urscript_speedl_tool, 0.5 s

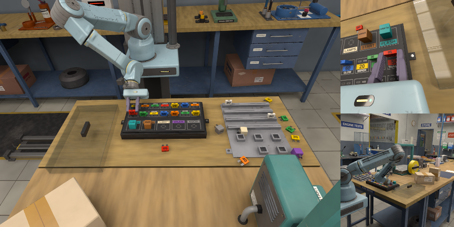R -198 559 670, -3 48 -87, -100 -1 2, 26. Base. Camera 1485, -3 66 75, 100 5 0

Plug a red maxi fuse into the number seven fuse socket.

speedl(in_tool([-0.017, 0.000, 0.010, 0.00, 0.00, 0.00]), a=5)
rq_move(197)
set_base([0.000, 0.000, 0.000])
